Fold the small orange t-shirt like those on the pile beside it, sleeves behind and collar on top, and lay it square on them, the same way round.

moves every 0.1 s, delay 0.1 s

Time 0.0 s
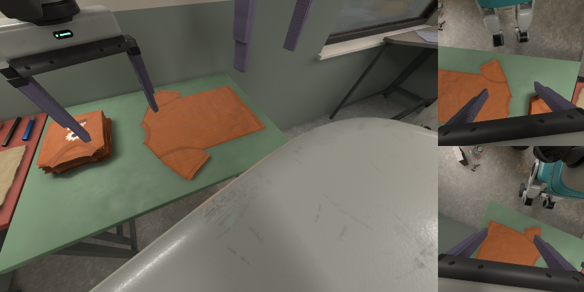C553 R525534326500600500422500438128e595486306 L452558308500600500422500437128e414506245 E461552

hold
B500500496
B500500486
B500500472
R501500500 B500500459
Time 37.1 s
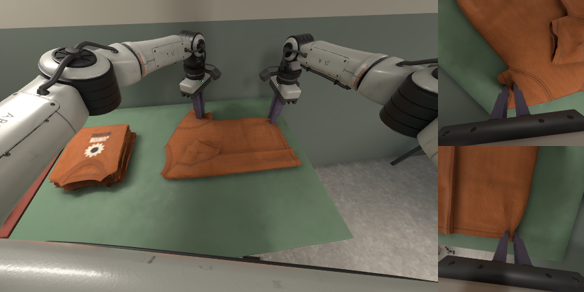C553 R557610367500600501486499599014e580536296 L483610374500600500457500410016e448535308 E505552

R501504496 L498504496
R500504496500500500496 L498504497499500500497
R501504496 L499504497
R501504497 L499504497500500500500
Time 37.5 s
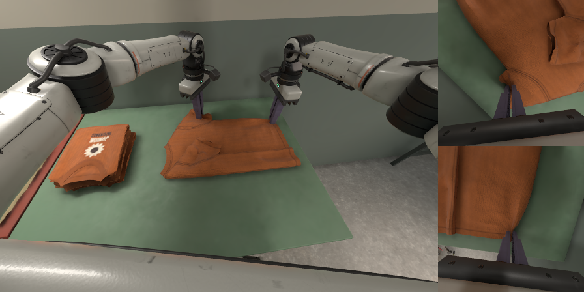C553 R557610365500600501486499599005e583536295 L482610373500600500457500410006e445534308 E505552

R501504497 L498504497
R501504497 L498504497
hold
hold
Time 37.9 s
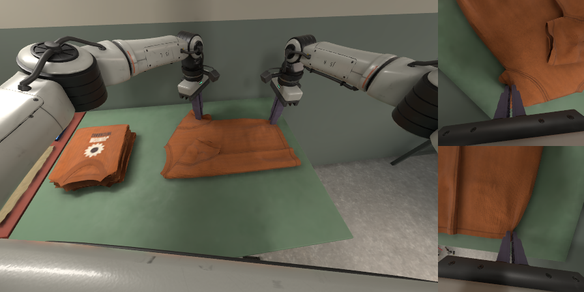C553 R557610365500600501486499599005e584536295 L482610372500600501457501410005e443533308 E505552

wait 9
R500502499500500500500 L499499499500498500500
R500500498501500500500 L499493498501496500500
R501498498502500501500 L500488498503494501500
R501496498503500501500 L501485497503493501500
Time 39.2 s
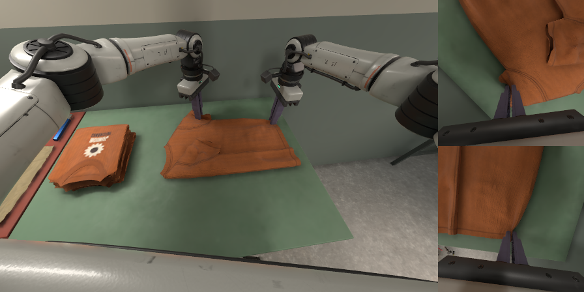C553 R557610364500600502486498599005e586535294 L481609371500600501460501408005e441532307 E505552

R501495499504501501500 L501483496503493500500
R500494498504500500500 L500483494504493500500
R500493497504500500500 L500482491504491500500
R501492496504500501500 L502481489504491500500
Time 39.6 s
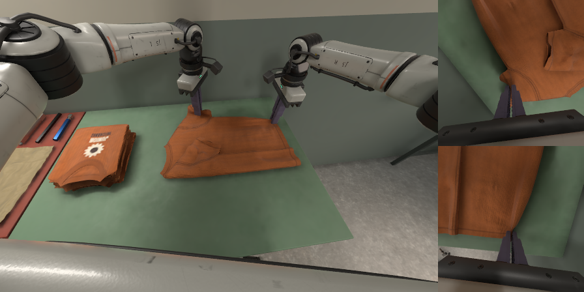C553 R557608363499600507486493599005e592533292 L482602369499600507470506405005e435526307 E505552

R501493495505500501495 L502480487504491501500
R501493494505500501500 L502481484504490501500e489478493
R501493493505500501500 L502482481505489501500
R501492492505500501500 L503483479505489501500
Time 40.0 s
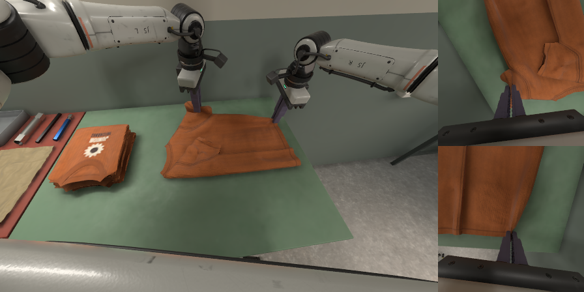C553 R558605361498599514487485598005e599531288 L483593363497599514484513402005e429517304 E505552

R501493491505500501500 L504484476505489500500
R501495491505500501500 L503486474505489500500
R501495490505500501500 L503489473505489501500
R502496489505500501500 L504492473505488501500
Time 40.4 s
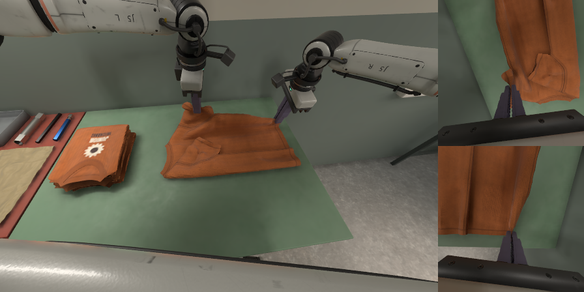C553 R558602357497597522487477596003e607529283 L484586353493597522501522402005e425509301 E505552

R502497489506500501500 L504495472505488500495
R501498490506500501500 L503498472505488500500
R501499490505500500500 L503501472504488501500
R501501490505500500500e511496489 L504504474504488501500
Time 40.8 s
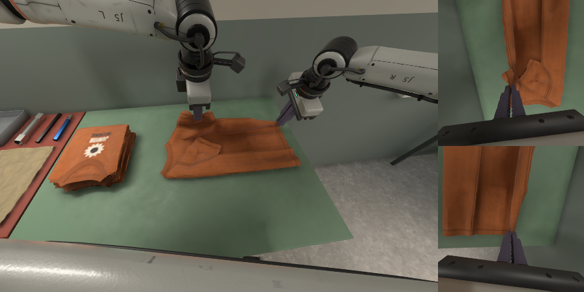C553 R559600352495595531487468594003e614529278 L486583340488595528518530406005e424503298 E505552

R501502491505500501500e511498489 L504507476505489501500
R501502492505500501500 L503510477505489501500
R501504493505500501500 L503512480505489500500
R501505493505500501500 L502514484504489500500
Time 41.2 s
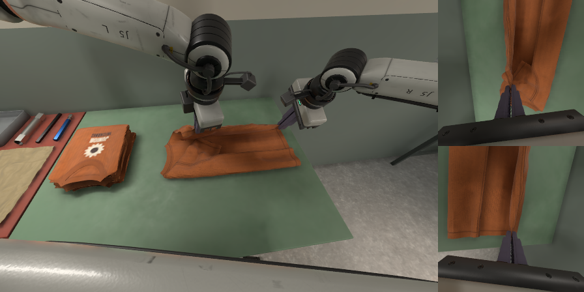C553 R559600348495592539488461591003e619528273 L487586329481592533533538413003e430500298 E505552

R501504494505500501500 L502515486504490500500e518498501
R500504496504500500500 L502515488504491501500e519499501
R500505497504500500500 L501515491504491501500
R500506497504500501500 L501516493504492500500
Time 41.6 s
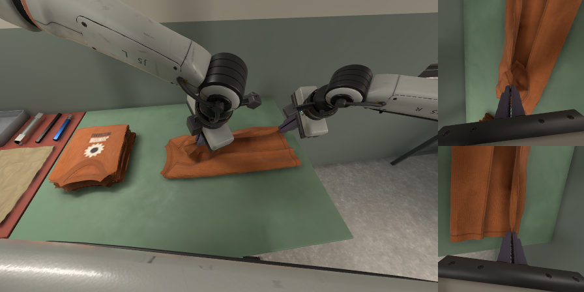C553 R560602346494589545488454588003e622530269 L488593323475590536545544422003e437499298 E505552

R500505498504500501500 L501515495504493500500
R500504499503500501500 L501514496503493500500
R500504499503500500500 L500512498503494500500
R500504499503500500500 L500511499503495500500
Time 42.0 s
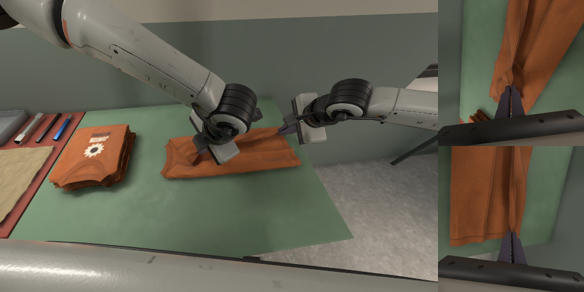C553 R560604345493586550489449585003e624532267 L488599320470588538554548431003e444502300 E505552

R500503500 L500507499502497500500
hold
hold
hold
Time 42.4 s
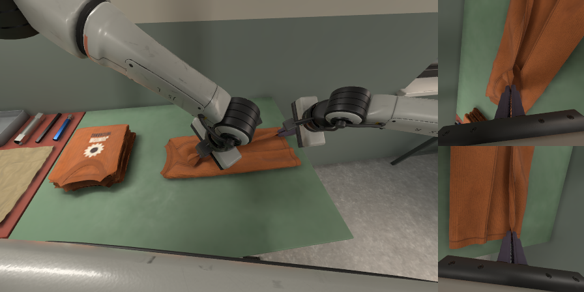C553 R560606345493585552489447584003e624533267 L488602320468587539557550435003e447504300 E505552

hold
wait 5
R500500499498500500500 L500501500499499500500
R501500499496500500513 L500502500498500499512
R501500500494500499500 L500502500498500498500
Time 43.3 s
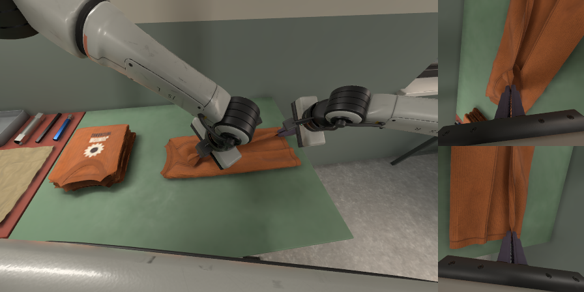C553 R560606345493586551489448585003e624533267 L488602320468587538557550434003e447504301 E505552

R500500500492500498523 L500501499498500498522
R500501499491500498500 L501501498497500497500
R501501497491500499500 L502501498496500496500
R501501495490500499500 L503501497494500495500
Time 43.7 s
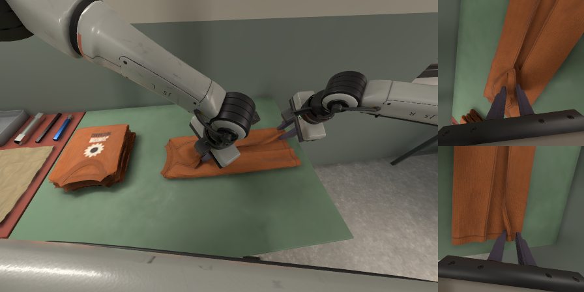C553 R560606344495591541488458590026e621531270 L489603320471589535558545432025e443504301 E505552

R501501494489500499500 L504502495491500493500
R500500492489500498500 L506502493490500492500
R501500490489500498500e490492509 L507501491490500492500
R502500490488500498500e490494509 L508500490490500491500
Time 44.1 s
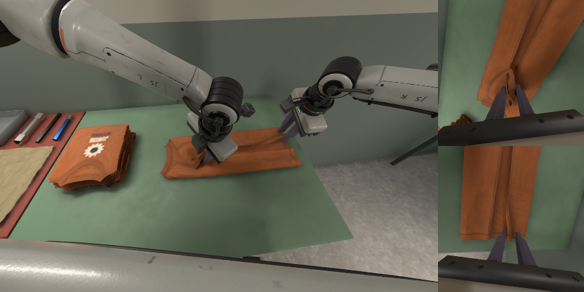C553 R560606342496596526487474596026e618530274 L491604317481595524562531428025e436507302 E505552

R502499491487500498500 L509500490490500491500
R501499490486500498500 L509500490490500492500
R501496491488500498500 L508500490491500493500
R501492492493500499500 L507498491493500494500
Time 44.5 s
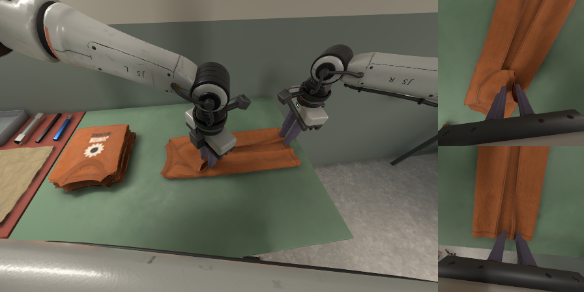C553 R561606337499600506486494599026e612528279 L494604313493599509565511425025e429511302 E505552

R501487492 L506493493495500496500
R501482493 L504488494497500498500
R501479495500500500504 L503483496499500499504
R501475498 L502476498
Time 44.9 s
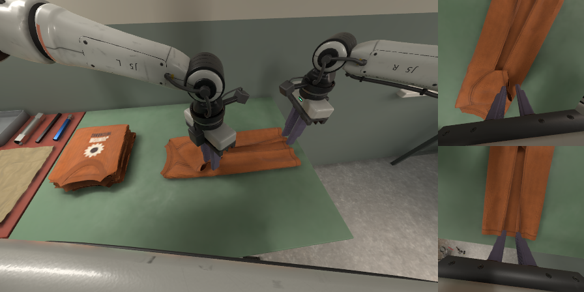C553 R561600334500600500486500599026e612526279 L497601310500600500565500424025e425512302 E505552

R500473499500500500514 L501471500500500500514
R500474500 L500472500
R500479500 L499476500
R500488500 L499486500
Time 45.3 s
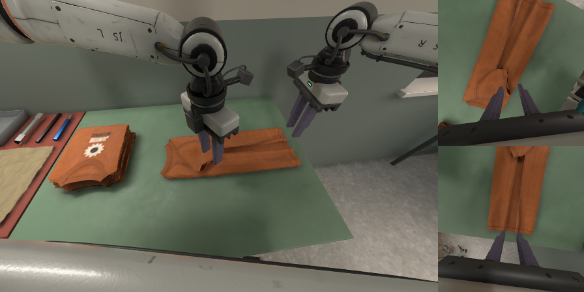C553 R561589333500600501486499599041e612521277 L497589309500600500565500424039e424507300 E505552

hold
R500500501
hold
hold
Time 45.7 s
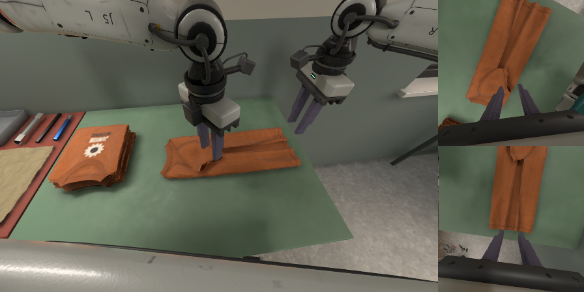C553 R561586333500600500486500599040e612520277 L497585309500600500565500424039e424506299 E505552

hold
B499500496
B497500484
B494500468
R502500499 L502500499 B491500454
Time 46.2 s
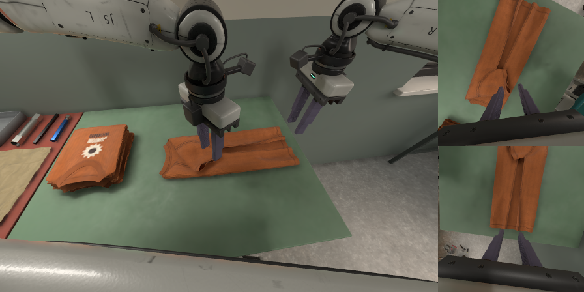C553 R561586333500600500486500599040e612520277 L497586309500600500565500424039e424506299 E505552

B489501443
B488501436
B488501434
B488501437
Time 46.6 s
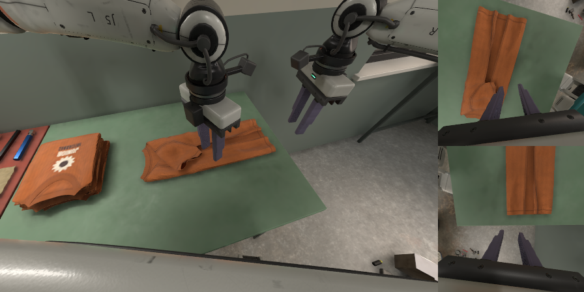C553 R562586333500600500486500599040e612520277 L498586309500600500565500424039e424506299 E505552

B489500444
B492500455
B495500470
L499500501 B497500487
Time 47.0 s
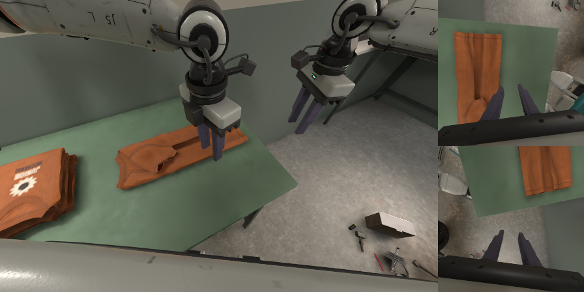C553 R561586333500600501486499599040e612520277 L498586309500600500565500424039e424506299 E505552

R498500501
L499500500
R500500500
L500500500
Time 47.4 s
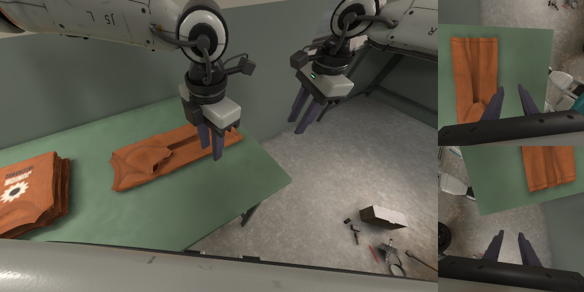C553 R561586333500600500486500599040e612520277 L497586309500600500565500424039e424506299 E505552

hold
hold
R500501501501493499500 L498501504500497500500
R500502501503485499500 L495502508501494500500
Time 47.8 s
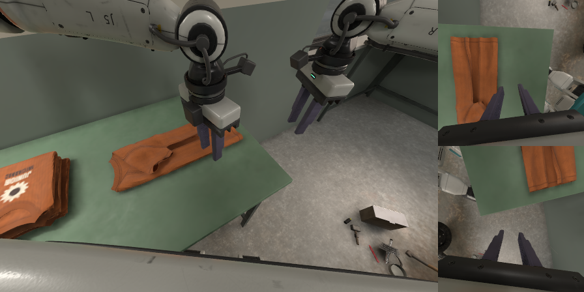C553 R561586333500600500486500599040e612520277 L497586309500600500565500424039e424506299 E505552

R500502500504482498500 L494502511501492500500
R499502500504483498500 L494502512501491500500
R496503501503483498500 L494503514501490500500
R494503500503483498500 L494503516501489500500
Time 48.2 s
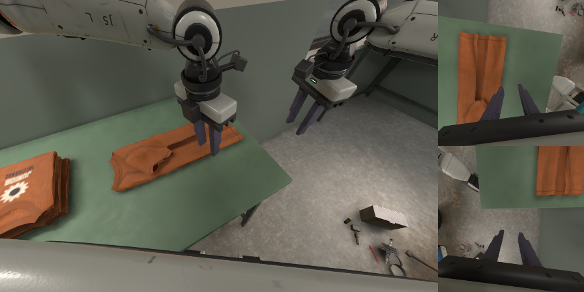C553 R561586333502600506463495593040e613521276 L495586314500600501573501432039e422506299 E505552

R493503501503483499500 L495503518501488499500
R492503502503483499500 L496503519501487499500
R490504502503483498500 L497503522502487500500
R488504502504483498500 L498504523502486500500
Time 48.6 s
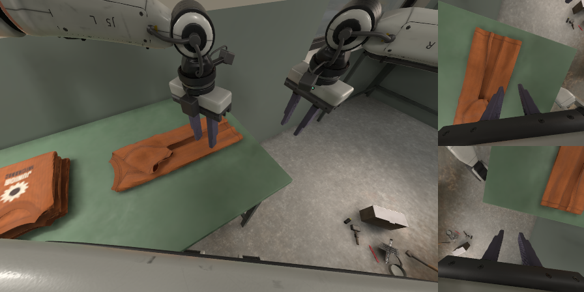C553 R558588334502599511439492579040e613522277 L493588321501600503585501447039e421507299 E505552

R488504503504483498500 L498504524501485500500
R487504504503483499500 L498504524501485500500
R487504504503483499500 L498504525502485500500
R486504503503483498500e496498503 L499504526502485500500
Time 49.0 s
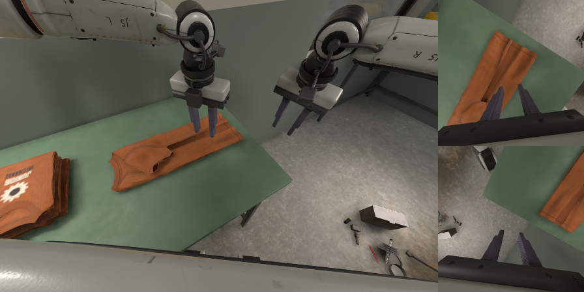C553 R553590335501599517420490560040e612523278 L492589332500600504594502467039e424509300 E505552

R485504503504483498500 L500504526502485500500
R484504504504483498500 L500504525502484500500
R484504504503483499500 L501504525502484500500
R484504504503483499500 L502504525502485499500
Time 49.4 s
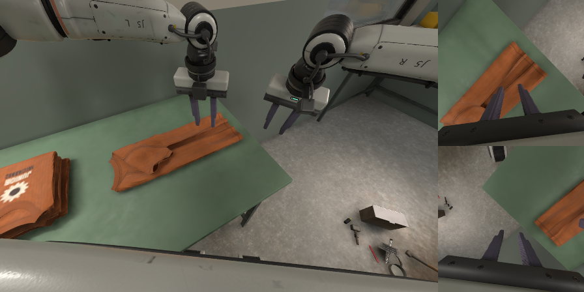C553 R546591337499597523407491536040e609523280 L491591343498600506600502491039e428511302 E505552

R484504504503483499500 L502505524502485499500
R483504505504483498500 L502505523502486500500
R483504505504483498500 L503504523502486500500
R483504504503483499500 L504504521502487500500
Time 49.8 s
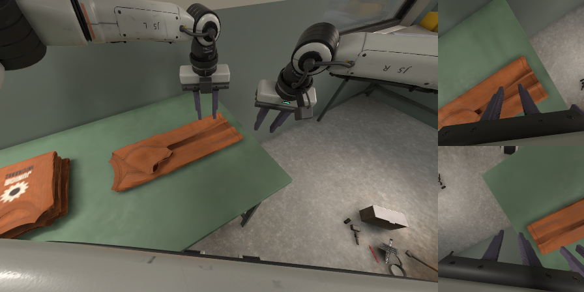C553 R539593339495596527401492510040e607524282 L492593354497600508599502514039e435514304 E505552

R484504504503483499500 L505504520502488500500
R485504504504483498500 L505504518502488500500
R485504504504483498500 L506504516502489500500
R485504503503483499500 L507503513502490500500
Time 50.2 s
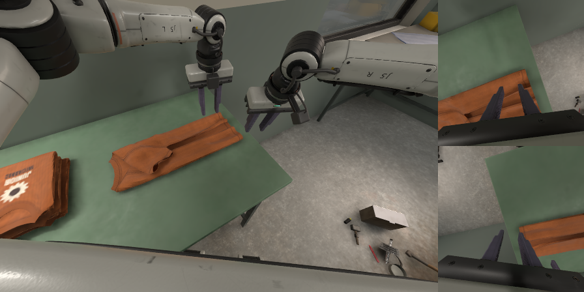C553 R531595341490595529402495483040e604526284 L494595363495599509594501533039e443518305 E505552

R485503503503483499500 L508503510501491500500
R486503503504484499500 L509503508501492500500
R487503503503487499500 L509503505501494500500
R489503502502491499500 L509503504501496500503
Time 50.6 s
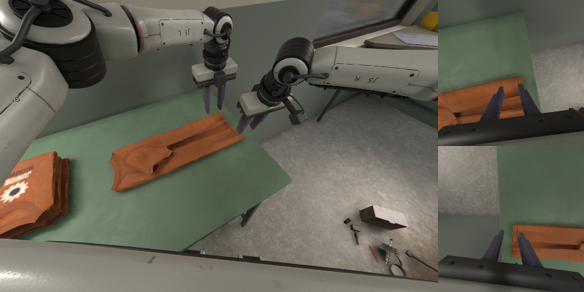C553 R525597342484594531409498458040e602527286 L498597368494599510588501547039e452521306 E505552

R490502502 L508503505
R491502502500499500500 L507503504
R492502502 L507502503
R493502501 L506501503
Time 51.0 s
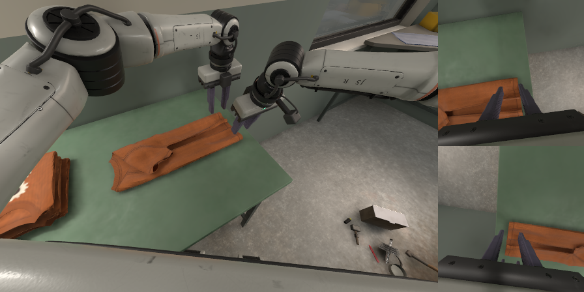C553 R520598343482593531413500450040e599528288 L501598370494599510587500550042e457524305 E505552

R496501501 L503501502
hold
L500500501
R500500500
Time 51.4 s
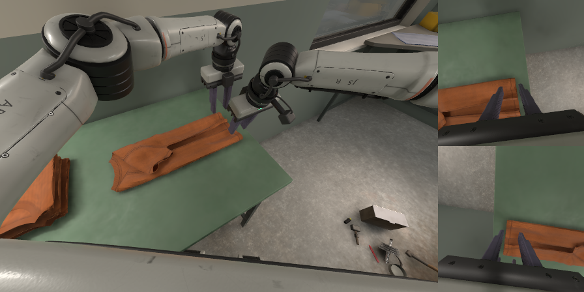C553 R518598343482593531413500450040e597529289 L503598370494599510587500550042e460525305 E505552

hold
R500501500
R500504500 L500504500
R500507500499500501500 L500507500499500501500
R500509501 L500510500
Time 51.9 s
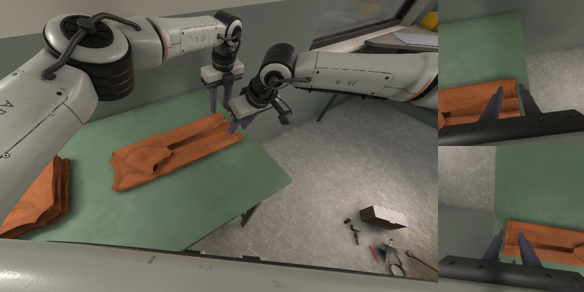C553 R518599343482593531413500450040e597529289 L503599371494599511587500550042e460526305 E505552

R500511501499500502503 L501512500499500502500
R499513500499500502500e503506499 L500513500499500502500
R500513500499500502500e502503499 L500514500499500502500
R500513500499500502500e502505499 L499514500499500502500
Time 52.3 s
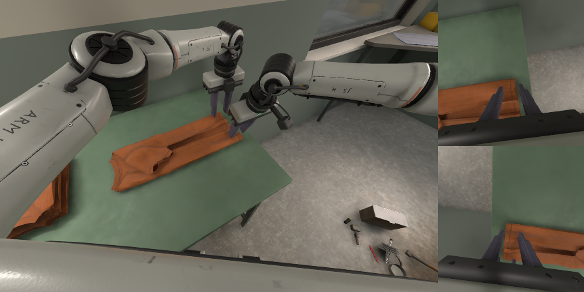C553 R518604344480593529413497450043e598532289 L503604370491599509587503550042e465530304 E505552

R500512501499500502500 L500513500499500502500
R500509501 L500510501
R500508500500500501500 L500508500500500501500
hold
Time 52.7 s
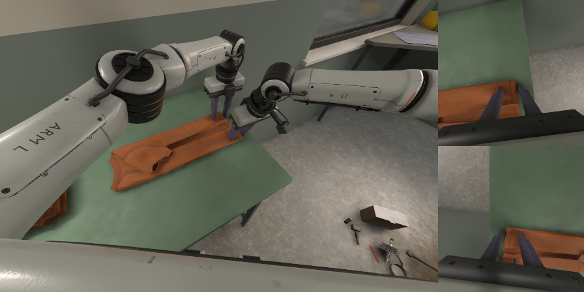C553 R518608344477593528413494450043e598533289 L503609371489599507587506550042e470535303 E505552

R500504500499500500500 L501504500
hold
R500504500500500499494 L500504500499500500495
hold
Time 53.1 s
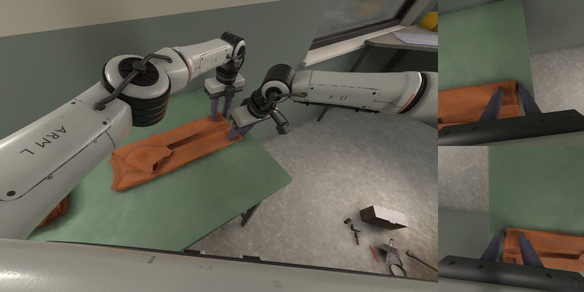C553 R518608344476593528413493450044e598534289 L503609371488599508586507550042e471536302 E505552

L500504500500500500500
hold
hold
hold
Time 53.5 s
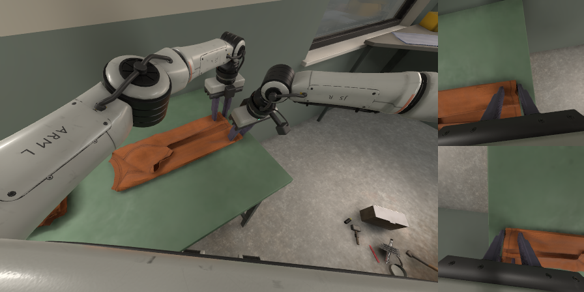C553 R518608344476593528413493450038e599534289 L503609371488599507587507550038e472536302 E505552

R500504500499500500493 L500504500500500500493
R499504499 L499504499
R499504499500500499495 L499504499500500500495
R498504498 L498504499
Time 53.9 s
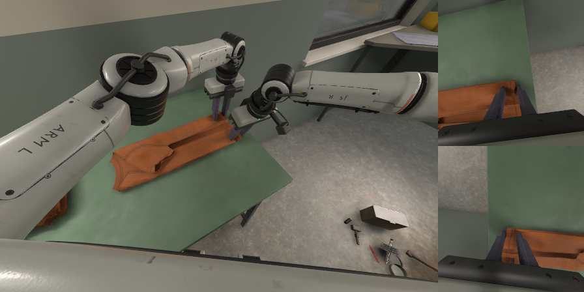C553 R517608344476593528413492450031e598534289 L502609371488599507587507550031e470536303 E505552

R498505498500500499494 L498504499499500499494
R497505498 L497504498
R498505498499500499495 L498504499500500500495
R498505497 L497504499
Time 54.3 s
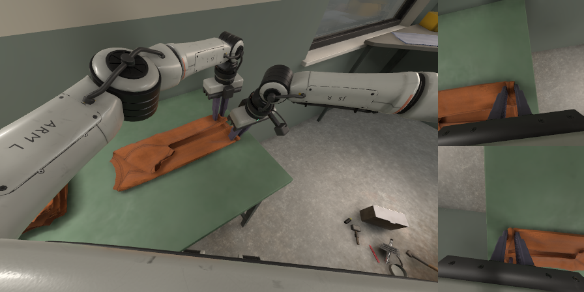C553 R516608344476593529413493450020e598534289 L501609370488599507586507550020e467534304 E505552

R498505497499500499495 L497504499500500500494
R497505497 L497504498
R497505497499500500496 L497505499500500499496
R497505497 L496505499
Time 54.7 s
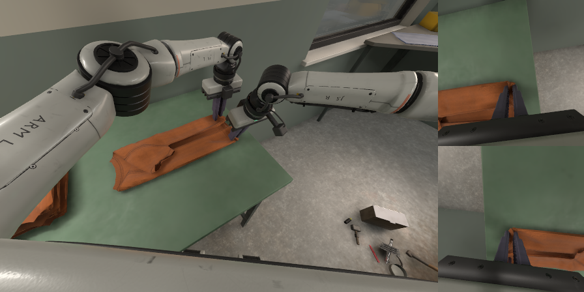C553 R515608343476593528413493451011e597534290 L500609369488599507586507550010e464532305 E505552

R497506497 L496504499e496495502
L497504499e498497502
R498505497 L498505499e498500502
L498505499
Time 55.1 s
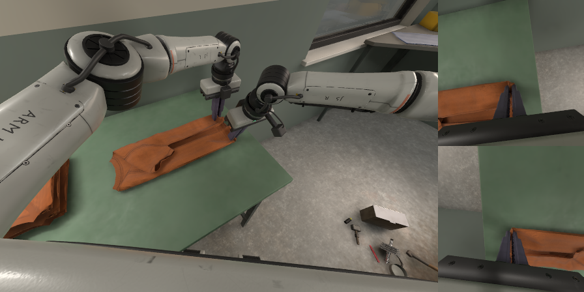C553 R514608342476593528413493451006e597534290 L499609369488599508587506550007e462531305 E505552

hold
hold
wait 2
R499500498500499499500 L498498500
R499494498500499498500 L498491499
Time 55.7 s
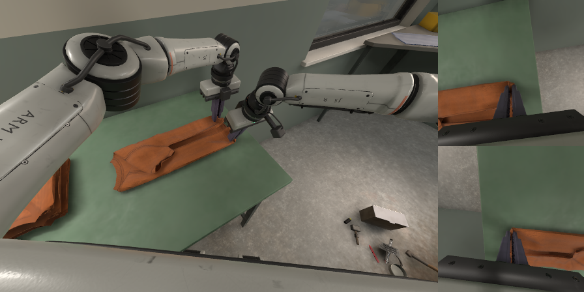C553 R514609342476593528413493451006e597534290 L499610369488599508587506550007e461531305 E505552

R498487498500500498500 L498485499501500499500
R496482498 L497481499501500498500
R495480497501500498500 L495480498
R494479497 L494479496501500499500
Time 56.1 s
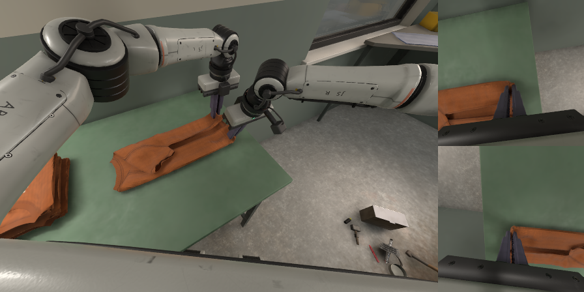C553 R513604341478593529413495450005e596531290 L498604368490599508587505550007e457526306 E505552

R491478495501500498500 L491478494501500498500
R488477493501500498500 L488477493501500498500
R486477492501500498500 L486477492501500498500
R484477491501500498500 L484477491501500498500
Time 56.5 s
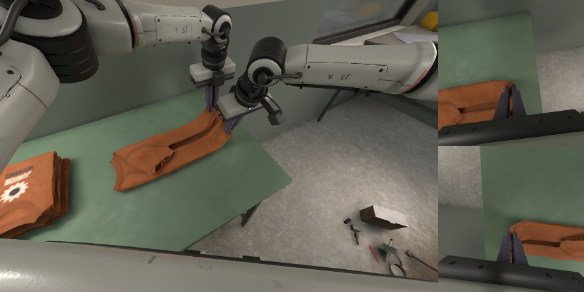C553 R509594339481593530413498450005e592525291 L494594366492599510587502550007e448518305 E505552

R481478489501500498500 L481478490500500498500
R478479487501500498500 L478479488500500498500
R477481487501500498500 L476480487501500498500
R476482486501500498500 L476481486501500498500
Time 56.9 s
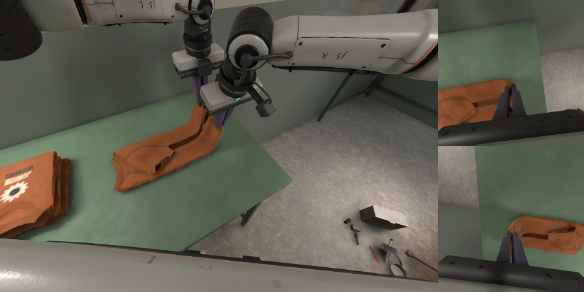C553 R501584334483593532413502450005e585518292 L486584361495599512587498550007e434509302 E505552

R475485486501500498500 L475484486500500498500
R474486486501500498500 L475487486500500498500
R475489486501500498500 L475489486501500498500
R476491486 L476491486
